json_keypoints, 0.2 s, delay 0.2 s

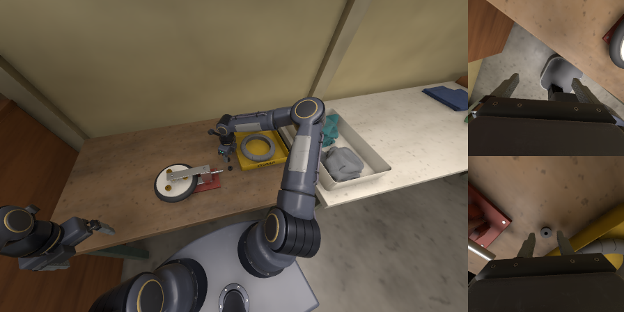R 507 -185 837, 0 0 -100, 70 -71 0, 44. L 252 337 992, 0 0 -100, 36 -93 0, 110. Base. Camera 40 -28 1508, 55 -23 -80, -38 -92 0
{"right": {"points": [507.2, -185.1, 957.3, 484.4, -162.0, 837.4, 529.5, -207.6, 837.2]}, "left": {"points": [251.3, 337.4, 1111.6, 274.9, 276.7, 991.7, 228.7, 398.2, 991.5]}, "base": [0.0, 0.0, 0.000]}

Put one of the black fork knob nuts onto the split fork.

{"right": {"points": [507.8, -184.6, 936.1, 484.9, -161.5, 816.2, 530.0, -207.1, 816.0]}, "left": {"points": [251.5, 337.5, 1111.5, 275.1, 276.7, 991.7, 228.9, 398.2, 991.4]}}
